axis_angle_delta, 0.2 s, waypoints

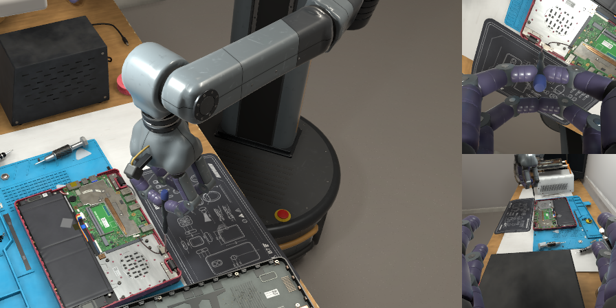R 501 -375 260, 61 73 -29, 75 -66 -9, 151, tips 22 -87 176, 22 87 176, -22 87 176, -22 -87 176. L 782 43 147, -2 12 -99, -26 -96 -11, 4, tips 22 12 156, 22 -11 156, -22 -6 154, -22 7 154. Camera 1526 309 1039, -70 -17 -70, -31 95 9

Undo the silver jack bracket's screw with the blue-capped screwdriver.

right position: 0.0 0.1 0.0
left position: 0.4 0.8 0.0; rotation: 0.07 0.06 -1.00 24.6; gripper: 0.0; thumb: 0.1 -1.3 -0.8; index: -0.1 2.3 -1.6; middle: 0.0 1.7 -1.1; ring: 0.0 -1.7 -1.2
